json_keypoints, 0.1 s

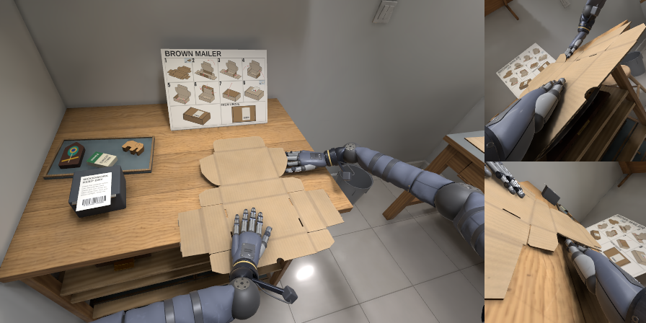R 645 -218 789, 15 31 -94, 40 85 34, 28, tips 55 104 74, 27 141 100, 4 153 102, -17 145 98, -39 120 89. L 416 31 780, 36 -17 -92, -83 39 -40, 30, tips 55 -104 74, 27 -143 97, 5 -154 101, -17 -145 98, -40 -123 85. Base. Camera 146 212 1437, 66 -28 -70, -29 -95 11
{"right": {"points": [627.8, -254.6, 902.0, 635.8, -238.0, 781.0, 655.0, -197.1, 797.4], "thumb": [55.3, 104.1, 74.1], "index": [26.8, 141.1, 100.0], "middle": [4.4, 153.3, 101.8], "ring": [-17.2, 144.9, 97.7], "little": [-39.5, 120.3, 88.5]}, "left": {"points": [372.6, 51.2, 889.9, 394.7, 40.4, 769.9, 436.3, 21.1, 789.7], "thumb": [55.3, -103.8, 74.1], "index": [27.1, -143.5, 97.0], "middle": [4.9, -154.0, 101.3], "ring": [-17.4, -145.0, 97.6], "little": [-40.1, -123.1, 85.1]}, "base": [0.0, 0.0, 0.000]}

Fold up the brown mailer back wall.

{"right": {"points": [628.4, -255.2, 901.6, 636.2, -238.6, 780.5, 655.4, -197.5, 797.0], "thumb": [55.0, 103.8, 74.0], "index": [26.5, 144.1, 96.2], "middle": [4.7, 152.7, 101.7], "ring": [-17.2, 145.0, 97.7], "little": [-40.1, 122.8, 85.2]}, "left": {"points": [375.3, 50.2, 884.0, 399.3, 38.4, 765.7, 428.9, 24.6, 778.3], "index": [27.7, -138.0, 102.7], "middle": [4.7, -149.6, 106.2], "ring": [-16.7, -140.8, 102.0], "little": [-40.1, -122.2, 84.9]}}
